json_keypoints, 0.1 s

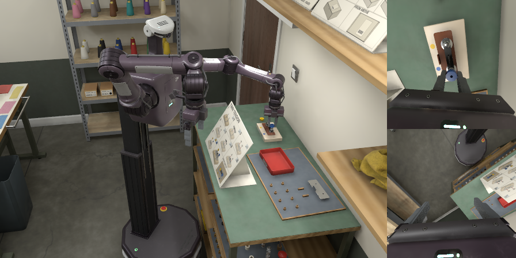R 396 -347 497, 0 0 -100, 0 100 0, 110. L 547 476 90, 0 0 -100, 96 27 0, 26. Base. Camera 830 -1355 1238, -33 77 -55, 92 39 -1
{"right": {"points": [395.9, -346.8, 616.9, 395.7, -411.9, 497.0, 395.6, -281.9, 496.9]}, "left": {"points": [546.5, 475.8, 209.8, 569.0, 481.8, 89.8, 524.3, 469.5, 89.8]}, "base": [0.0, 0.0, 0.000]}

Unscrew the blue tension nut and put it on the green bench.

{"right": {"points": [395.9, -346.9, 617.0, 395.7, -411.8, 496.9, 395.8, -281.8, 497.0]}, "left": {"points": [547.0, 475.1, 210.6, 561.7, 489.3, 90.6, 532.4, 460.7, 90.6]}, "base": [0.0, -0.1, 0.000]}
